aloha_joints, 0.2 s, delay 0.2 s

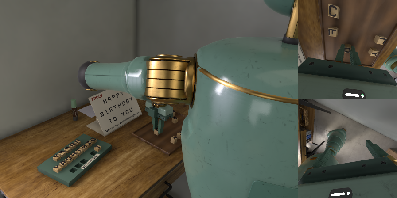R joints 4 140 3 137 151 -69 54, 272 -309 317, 0 0 -100, 0 -100 0, 110. L joints 68 53 -93 105 -135 87 -10, 402 265 30, 0 0 -100, -64 -77 0, 19. Torso joints 512. Base. Camera -517 249 643, 89 6 -46, 8 -100 3
[1.194, 0.925, -1.620, 1.832, -2.360, 1.523, -0.173, 0.17, 0.067, 2.451, 0.052, 2.390, 2.644, -1.212, 0.948, 1.00, 0.512, 0.000, 0.000, 0.000]

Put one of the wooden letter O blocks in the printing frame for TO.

[1.266, 1.007, -1.605, 1.936, -2.335, 1.602, -0.193, 0.00, 0.067, 2.452, 0.053, 2.391, 2.644, -1.211, 0.949, 1.00, 0.512, 0.000, 0.000, 0.000]
